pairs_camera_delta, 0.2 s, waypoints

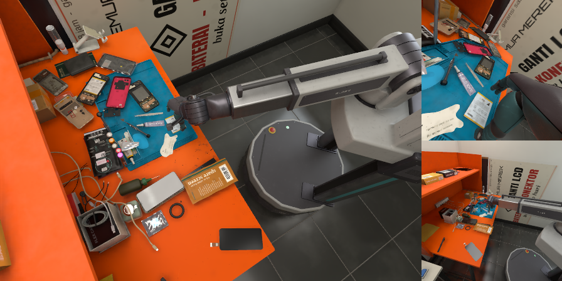R -133 -86 948, -12 42 90, -50 -81 32, 84, tips 15 -2 122, 24 97 121, 6 97 123, -9 32 79, -18 32 70. Camera 1670, 9 -40 -91

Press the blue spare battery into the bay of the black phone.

position x=+0 y=+0 z=+0 rotation rx=+0.1 ry=-0.2 rz=+0.0 grip=-1 thumb thumb_x=+0 thumb_y=+0 thumb_z=+0 index index_x=+0 index_y=-1 index_z=+0 middle middle_x=+0 middle_y=+0 middle_z=+0 ring ring_x=+0 ring_y=+0 ring_z=+0 little little_x=+0 little_y=+0 little_z=+0
